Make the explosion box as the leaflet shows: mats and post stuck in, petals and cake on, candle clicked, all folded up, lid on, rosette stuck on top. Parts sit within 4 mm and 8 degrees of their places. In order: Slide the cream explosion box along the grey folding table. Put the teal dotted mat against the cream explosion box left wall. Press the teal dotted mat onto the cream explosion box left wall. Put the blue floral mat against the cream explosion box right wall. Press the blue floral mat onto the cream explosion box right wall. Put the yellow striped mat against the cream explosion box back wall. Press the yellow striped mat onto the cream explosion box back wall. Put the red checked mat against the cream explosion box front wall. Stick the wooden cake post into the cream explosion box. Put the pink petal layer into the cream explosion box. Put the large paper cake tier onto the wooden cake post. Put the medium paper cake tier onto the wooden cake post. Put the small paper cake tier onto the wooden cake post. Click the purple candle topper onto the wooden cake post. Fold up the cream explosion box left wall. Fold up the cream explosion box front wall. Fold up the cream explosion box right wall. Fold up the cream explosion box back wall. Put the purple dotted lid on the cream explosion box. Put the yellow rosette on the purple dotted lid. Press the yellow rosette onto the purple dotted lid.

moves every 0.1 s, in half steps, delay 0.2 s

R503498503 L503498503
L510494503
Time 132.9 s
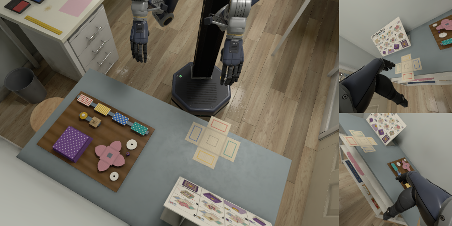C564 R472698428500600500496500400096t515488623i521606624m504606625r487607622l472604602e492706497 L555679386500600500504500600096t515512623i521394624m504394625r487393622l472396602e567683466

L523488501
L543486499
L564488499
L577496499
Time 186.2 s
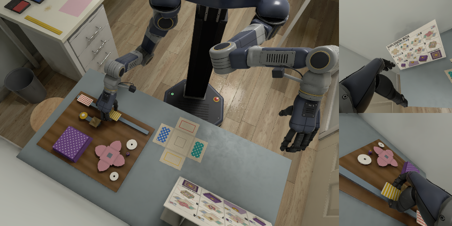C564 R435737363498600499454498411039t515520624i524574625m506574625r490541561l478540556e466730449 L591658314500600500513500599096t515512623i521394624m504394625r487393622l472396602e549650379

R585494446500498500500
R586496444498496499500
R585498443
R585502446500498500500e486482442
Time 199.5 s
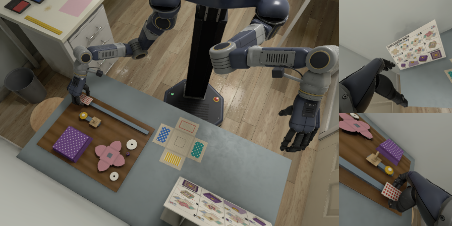C564 R393743388498600498454498411039t515520624i524574625m506574625r490541561l479540556e458726456 L590658314500600500513500599096t515512623i521394624m504394625r487393622l472396602e549650379

R592480478500498500500e545526481
R600488477
R602492479
R602492479500498497500
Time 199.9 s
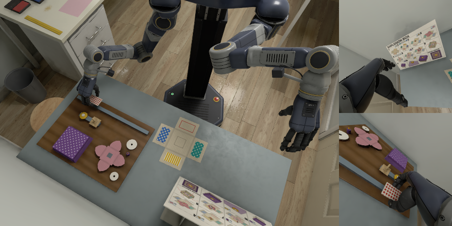C564 R410738384498600498454497411039t515520624i524574625m506574625r490541561l479540556e465730454 L591658314500600500513500599096t515512623i521394624m504394625r487393622l472396602e549650379

R602494476
R602496476
R603496477500498500500
R603496477
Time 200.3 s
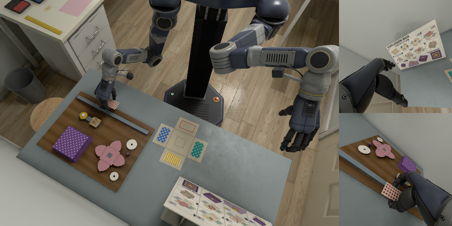C564 R432737378499600498455497411039t515520624i524574625m506574625r490541561l479540556e477734451 L590658314500600500513500599096t515512623i521394624m504394625r487393622l472396602e549650379

R603498477
R602500476500498500500
R602500476
R602500476501498498500
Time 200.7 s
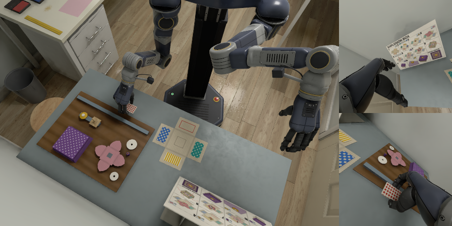C564 R454736373498600498456497410039t515520624i524574625m506574625r490541561l479540556e490737449 L591658314500600500513500599096t515512623i521394624m504394625r487393622l472396602e549650379

R602502479501498498500
R602504479
R602504476498498499500
R602504476e435494469
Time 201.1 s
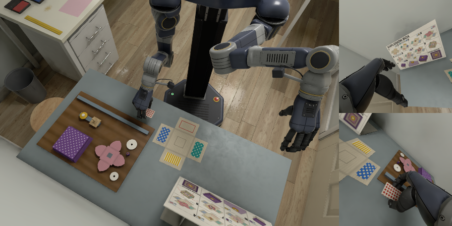C564 R476737367499600498457498410039t515520624i524574625m506574625r490541561l479540556e494737450 L591658314500600500513500599096t515512623i521394624m504394625r487393622l472396602e549650379

R600506477500498500500e419488444
R597510477
R600510477501498498500t501504499
R597510477
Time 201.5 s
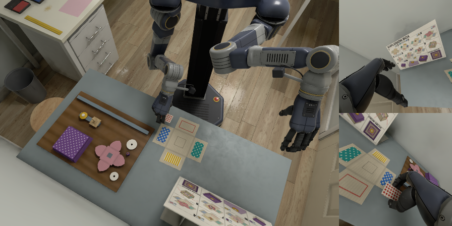C564 R499738361498600498458497409039t515520624i524574625m506574625r490541561l479540556e483736444 L591658314500600500513500599096t515512623i521394624m504394625r487393622l472396602e549650379

R593514479500498497500
R577516484
R552516491
R529512496
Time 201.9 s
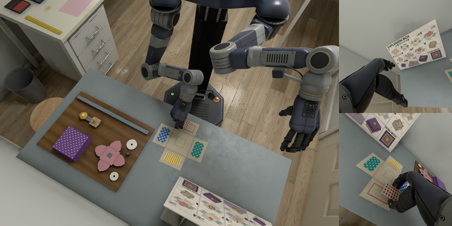C564 R519741356499600498459498409039t516520624i524574625m506574625r490541561l479540556e478732425 L591658314500600500513500599096t515512623i521394624m504394625r487393622l472396602e549650379

hold
hold
hold
hold
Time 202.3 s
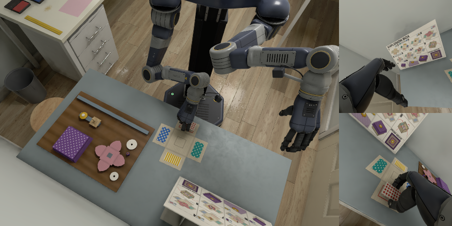C564 R524743355499600498459498409039t516520624i524574625m506574625r490541561l479540556e480730420 L591658314500600500513500599096t515512623i521394624m504394625r487393622l472396602e549650379

hold
R499500502
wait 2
R500500503
hold
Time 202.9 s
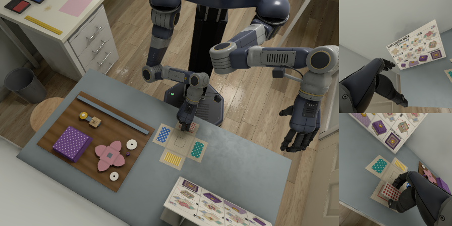C564 R524744355499600498459498409039t516520624i524574625m506574625r490541561l479540556e480731421 L591658314500600500513500599096t515512623i521394624m504394625r487393622l472396602e549650379

hold
R499502502498498496500
R499504502495498490500e493506523
R497506503493498486500
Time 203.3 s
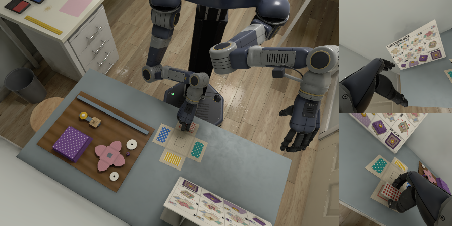C564 R524744355500600498459498409039t516520624i524574625m506574625r490541561l479540556e480731421 L591658314500600500513500599096t515512623i521394624m504394625r487393622l472396602e549650379

R496506502493498484500
R496508502493498484500
R497508503492498485500
R497508503493498486500
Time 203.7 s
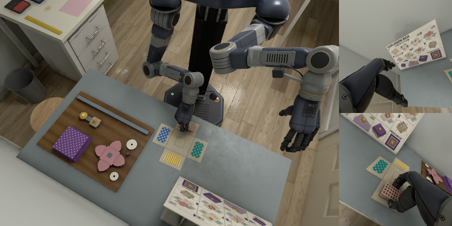C564 R524745355511599494461498408039t516520624i524574625m506574625r490541561l479540556e480733430 L591658314500600500513500599096t515512623i521394624m504394625r487393622l472396602e549650379

R499506502493498486500
R499510502495498490500
R500512503
hold
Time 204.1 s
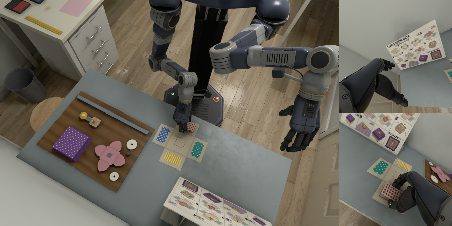C564 R524747355521597489462498407039t516520624i524574625m506574625r490541561l479540556e486736443 L591658314500600500513500599096t515512623i521394624m504394625r487393622l472396602e549650379

hold
hold
Rt500503500
R500500503t500501500i500499500m500499500
Rt500499500i500501500m500501500
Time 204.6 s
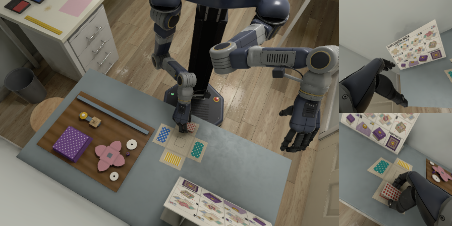C564 R524749355522597489462498407039t516520624i524574625m506574625r490541561l479540556e490737447 L591658314500600500513500599096t515512623i521394624m504394625r487393622l472396602e549650379

Rt500498500i500503500m500503500
Rt500498500i500503500m500503500
hold
Rm500502500r500500502l500500502
